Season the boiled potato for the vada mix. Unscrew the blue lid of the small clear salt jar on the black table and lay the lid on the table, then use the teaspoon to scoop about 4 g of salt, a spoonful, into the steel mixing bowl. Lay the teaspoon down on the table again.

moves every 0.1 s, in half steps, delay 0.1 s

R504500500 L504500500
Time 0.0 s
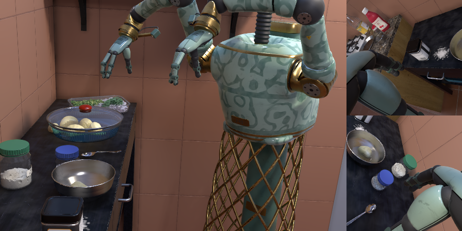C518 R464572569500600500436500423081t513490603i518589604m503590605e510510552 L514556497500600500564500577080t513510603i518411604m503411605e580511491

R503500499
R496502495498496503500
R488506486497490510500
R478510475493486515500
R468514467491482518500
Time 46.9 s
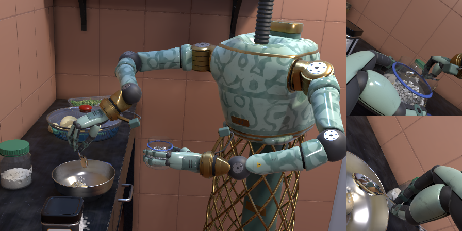C518 R446610507470595503415475454000t514534604i517545606m503545604e474564573 L501603490441512580580504559060t513491604i518418605m503418605e597583466

R503498499512504491500
Rt501509497m501498499
hold
hold
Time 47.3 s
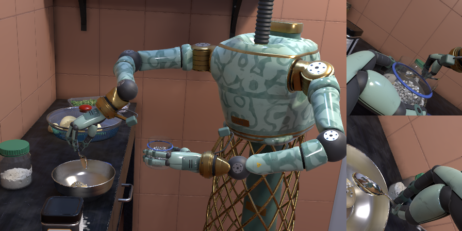C518 R446610506476596511413483454000t514534604i517545606m504545605e474562569 L501603490441512580580504559060t513491604i518418605m503418605e597583466

hold
hold
L501500503
hold
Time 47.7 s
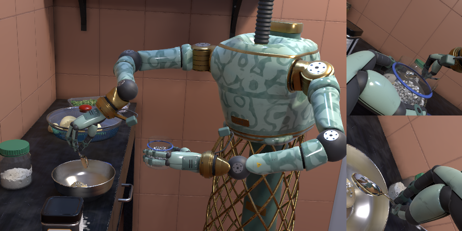C518 R446610507475596511413483454000t514534604i517545606m504545605e474562569 L501603491441512580580504559060t513491604i518418605m503418605e597583466

L503498502
hold
R504498500
R500498504498500499500
R478502529487506494500t500509496
R457506556475514492500
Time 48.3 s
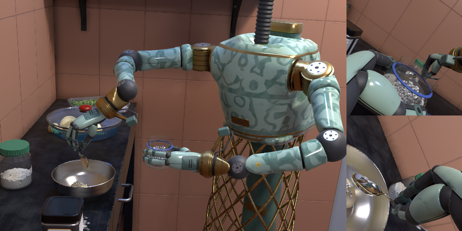C518 R446610507476596510413483454000t514534604i517545606m504545605e474562569 L501603491441512580580504559060t513491604i518418605m503418605e597583466

R447506569468516490500
R444506569469516489500
R445510567471516490500
R450514563474514493500
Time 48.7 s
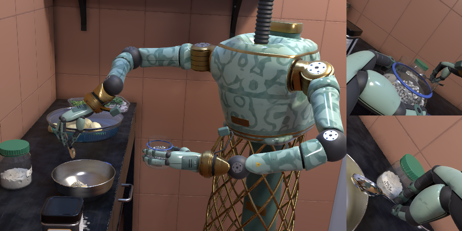C518 R434611519484598492407482468000t513534603i517545606m504546605e474562586 L501603491441512580580504559060t513491604i518418605m503418605e597583466

R453522558482512503500
R457532556491512511500
R461538553494512513500
R461540553496510514500e504522505
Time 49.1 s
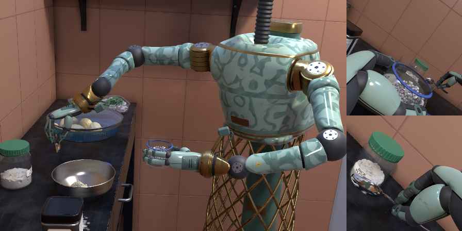C518 R423616532482596479405477480000t513534603i517545606m504546605e476563595 L501603491441512580580504559060t513491604i518418605m503418605e597583466

R459540552498510515500e504526500
R462540552500510516500
R470536542498508515500
R479530532499506513500
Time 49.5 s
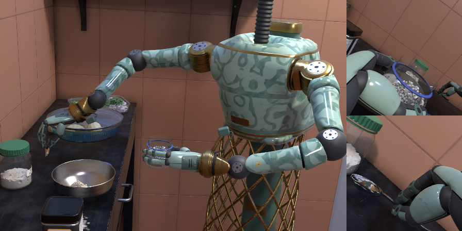C518 R413626544470593479406467488000t513534603i517545606m504546605e478567597 L501603491441512580580504559060t513491604i518418605m503418605e597583466

R490526517498504511500
R500520504499502509500
R504518500500500507500
R504516500500500507500
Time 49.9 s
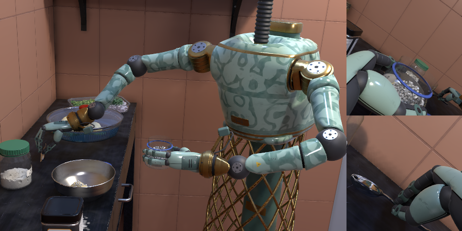C518 R409632548462590479409459491000t513534603i517545606m504546605e478571595 L501603491441512580580504559060t513491604i518418605m503418605e597583466

R504510500
hold
hold
hold
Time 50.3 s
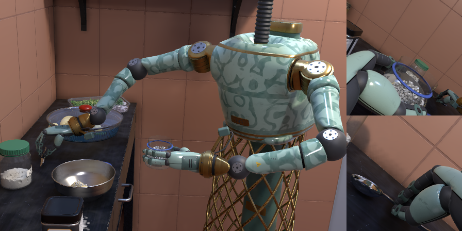C518 R410634548459589479410456491000t513534603i517545606m504546605e478573594 L501603491441512580580504559060t513491604i518418605m503418605e597583466

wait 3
R504498500
hold
hold
R503498502499500502500t501506498i500493497
Rt500502499i500498499m500499499
Rt500499500i500501500m500501500
R504496500t500498500i500502500m500502500
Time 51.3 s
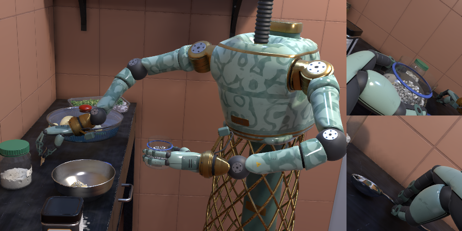C518 R410634548458588479411456491000t513534603i517546606m504546605e478573594 L501603491441512580580504559060t513491604i518418605m503418605e597583466

Rt500497500i500503500m500504500
R503496502t500496500i499504500m500504500
Rt500493501i500507500m500506501
R503496499
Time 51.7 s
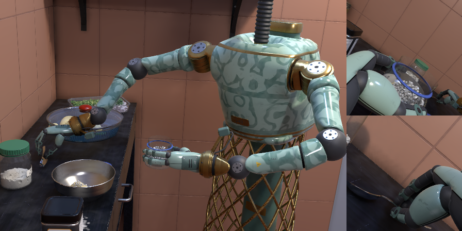C518 R410634548458588479411456491006t513530603i516549606m504550605e478573594 L501603491441512580580504559060t513491604i518418605m503418605e597583466

Ri501503500
Rm499501500
R505494499t500496500i501503500m499503500 L503500502
R514464497501500498500t500488500i501511500m500512500 L501500510
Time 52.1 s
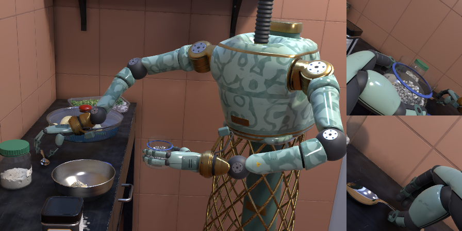C518 R410634548458588479411456491016t513525604i517554606m504554606e478573594 L501603491441512580580504559060t513491604i518418605m503418605e597583466

R525436489502498497500t500480500i500519500m500518500 L499502518
R549436476504492493500t500475500i500524500m500522500 L498502522
R568448464508490491500t500478500i500523499m500521500 L498502522
R576456459509490489500t500485499m500516499 L498504522
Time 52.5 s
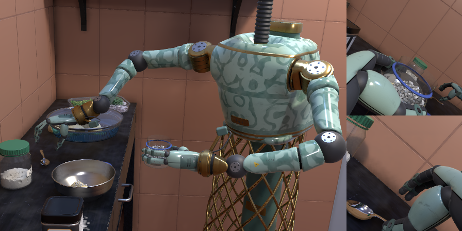C518 R415623545462590479410459488054t513506605i518573606m503572606e479566600 L500603494441512580580504559060t513491604i518418605m503418605e597585468

R577458458510488487500i500506499 L497504521
R577458458510488487500 L497504521
R577458458509488489500m500501500 L498502522
R578458456509488489500 L498502522
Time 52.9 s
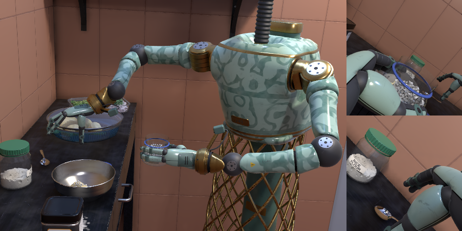C518 R432614536471594483408468478081t513492604i518588605m503587605e479563601 L498604498441512580580504559060t513491604i518418605m503418605e596589470

R577458458510488487500 L499504521
R577458458508488486500e487502467 L500502512
R578458456508488486500e485504458
R578460456509488489500
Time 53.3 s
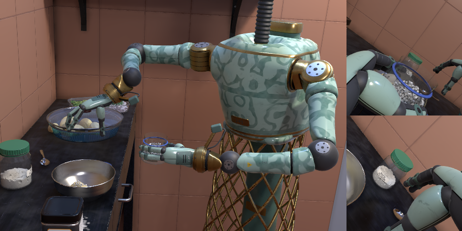C518 R449605527481597488408478468081t513491604i518587605m503588605e477562596 L498605502441512580580504559060t513491604i518418605m503418605e595592472

R577458458509490489500
R577458458510490487500
R579458459510488487500
R579458459507488488500
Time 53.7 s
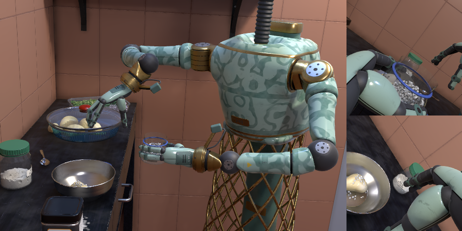C518 R466596518491599494409489459081t513491604i518587605m503588605e474560583 L497605502441512580580504559060t513491604i518418605m503418605e595592472

R577462458507488488500e503470425 Le497496498
R580478457505486491500e510458429
R582492456503486495500e515456432
R579504459501486498500e520462435 L503498502
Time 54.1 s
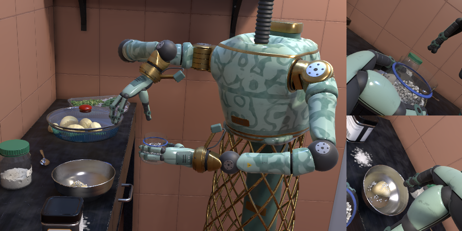C518 R483589508499600499413499450081t513491604i518587605m503588605e474553567 L497605502441512580580504559060t513491604i518418605m503418605e595592472

R567514466500488500500e520480444
R542522481498492499500e513498466
R519528492e504512486
R506532501
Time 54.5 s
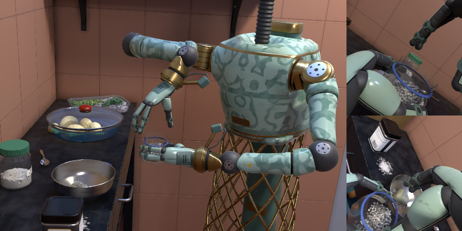C518 R497591501499600500418499443081t513491604i518587605m503588605e478547556 L498605502441511580580504559060t513491604i518418605m503418605e595592472

R501532503
R501520503
hold
hold
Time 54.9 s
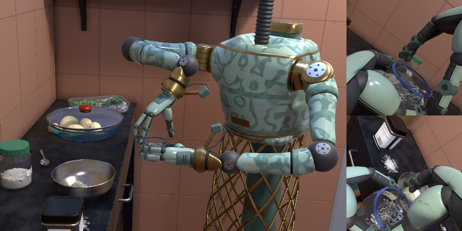C518 R497597501500600500418500443081t513491604i518587605m503588605e478550555 L497605502441512580580504559060t513491604i518418605m503418605e595592472

hold
Rt500507501i500495501m500495500
hold
Ri500496500m500495500
Rt500503500i500497500m500495500
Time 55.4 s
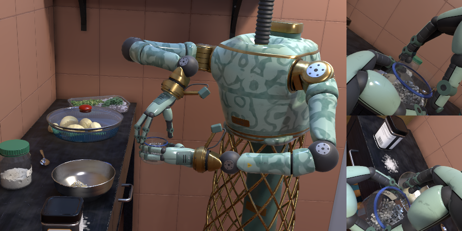C518 R497597501500600499418500443074t513497605i518583606m503584605e478550555 L498605502441512580580504559060t513491604i518418605m503418605e595592472

Rt500503500i500497500m500495500
Ri500496500m500495500
R502500501t500503500m500495500
Rt500503500i500497500m500495500
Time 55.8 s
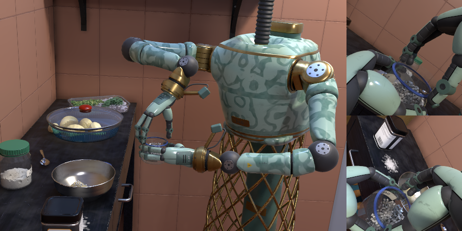C518 R497597501500600499418500443065t513501605i518579606m503578605e478550555 L498605502441512580580504559060t513491604i518418605m503418605e595592472

Ri500497500m500495500
Rt500503500i500497500m500495500
Ri500497500m500495500
Rt500503500i500497500m500501500
Ri500497500m500501500
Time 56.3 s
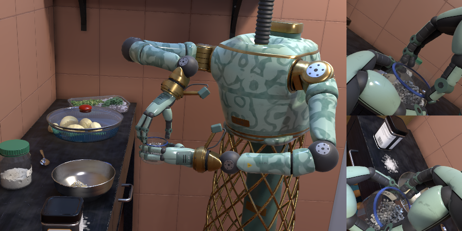C518 R497597500500600499418500443056t513505605i518574606m503573605e478550555 L498605502441512580580504559060t513491604i518418605m503418605e595592472

Ri500499500m500498500
Rt500514499i500492500m500493499
Rt501525497i500484499m500490498
Rt502528496i499482498m500489498
Rt502529495i499480497m500487498
hold
hold
Rt503529494
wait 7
R501500503
hold
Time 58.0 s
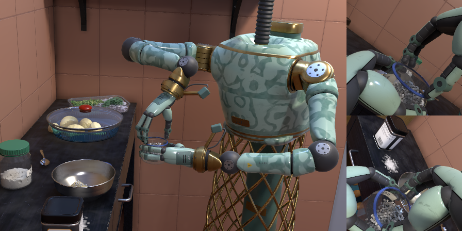C518 R497597500500600499418500442051t512507605i518571605m503570605e478550555 L498605502441512580581504559060t513491604i518418606m503418605e595592472

hold
R503500502
Lt502471494i499517501m500513499
Lt500490499i500506501m500504500
Lt500501500i500499500m500499500
Lt500502500i500498500m500498500
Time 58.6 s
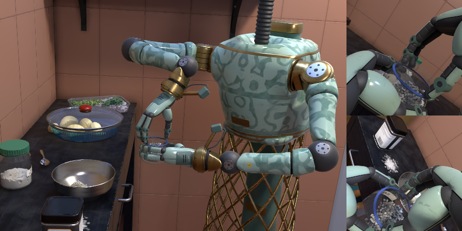C518 R497597501500600499418500442051t512507605i518571605m503570605e478551555 L498605502441512580581504559062t513492604i518418605m503418605e595592472

Lt500502500i500497500m500497500
Lt501502500i500497500m500496500
Lt501516499i500496499m500495500
Lt500517498
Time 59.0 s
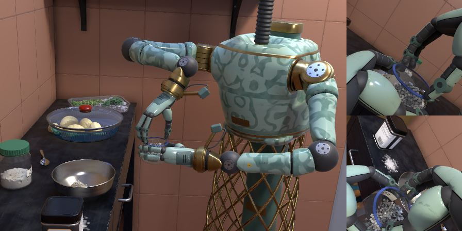C518 R497598501500600499418500442051t513507605i518571605m503570605e478551555 L498605502441512580580504559069t513496604i518413605m503414605e595592472

Lt500512498i500498499
Lt500504499i499499499
hold
Lt500499500
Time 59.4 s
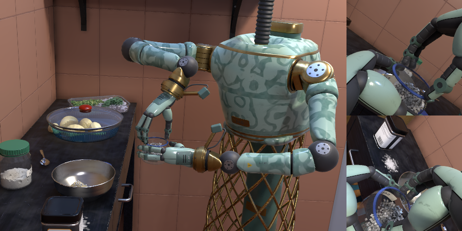C518 R497598501500600500418500443051t513507605i518571605m503570605e478551555 L498605502441512580580504559080t513512603i518412605m503411605e595592472

Li500497499
hold
hold
hold
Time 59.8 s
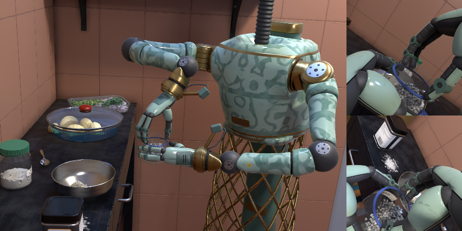C518 R497598501500600500418500443051t514507605i518571605m503570605e478551555 L498605502441512580580504559080t513510603i517410604m503411605e595592472

Li500501500
hold
hold
hold
hold
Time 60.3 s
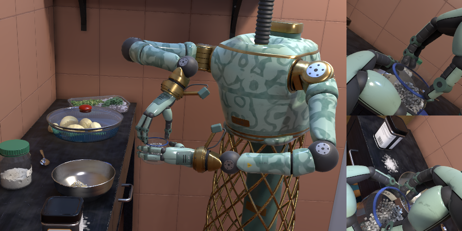C518 R497598501500600499418500443051t514507605i518571605m503569605e478551555 L498605502441512580580504559080t513510603i517411604m503411605e595592472

hold
hold
hold
Rt500529495m502489498
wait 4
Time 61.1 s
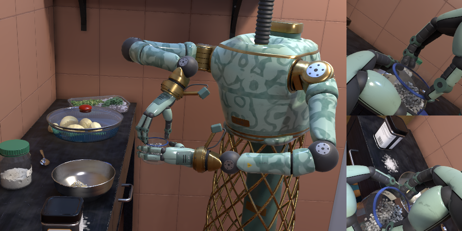C518 R497598501500600499418500443051t513507605i518571605m504570605e478551555 L498605502441512580580504559080t513510603i517411604m503411605e595592472

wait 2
R500498504 L504500500
R484498518 L516496484
R469500533502500501500 L530494466
R460500539 L536492459
